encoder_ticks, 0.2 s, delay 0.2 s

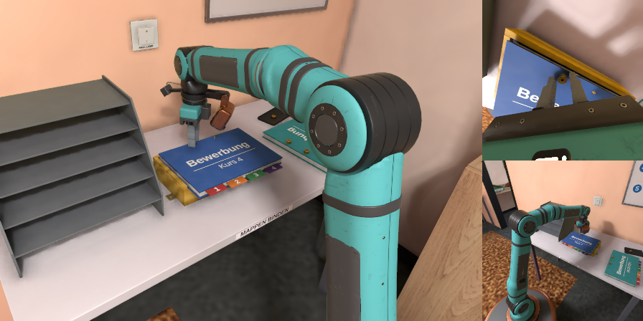R joints 15 13 92 0 74 129, 762 -188 98, 0 0 -100, 59 -81 0, 26. Base. Camera 59 382 641, 56 -62 -56, -70 -70 8
2219,2201,3095,2049,2894,3515,26,0,0,2048

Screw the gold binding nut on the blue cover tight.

2219,2201,3095,2048,2895,2799,26,0,0,2048
